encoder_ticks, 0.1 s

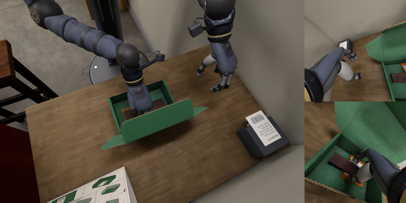R joints 37 1 -47 66 1 -65 45, 621 2 47, 0 0 -100, 100 3 0, 47, tips 15 16 125, 24 78 126, 6 78 125, -10 41 63, -22 40 57. L joints 37 21 -26 89 16 -83 48, 647 211 184, 3 -17 -98, -93 -36 3, 47, tips 15 -16 125, 24 -78 126, 7 -78 125, -10 -40 66, -21 -39 60. Torso joints 803. Base. Camera 829 -73 631, -35 18 -92, 35 94 5
2467,2056,1516,2799,2063,1311,2557,47,15,16,125,24,78,126,6,78,125,-10,41,63,-22,40,57,2470,2292,1753,3060,2228,1107,2591,47,15,-16,125,24,-78,126,7,-78,125,-10,-40,66,-21,-39,60,803,0,0,2048

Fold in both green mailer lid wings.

2473,2060,1523,2834,2071,1274,2547,47,15,16,125,24,78,126,6,77,125,-10,41,64,-21,39,60,2470,2292,1753,3060,2228,1107,2591,48,15,-15,125,24,-78,126,7,-78,126,-10,-40,65,-21,-39,60,803,0,0,2048
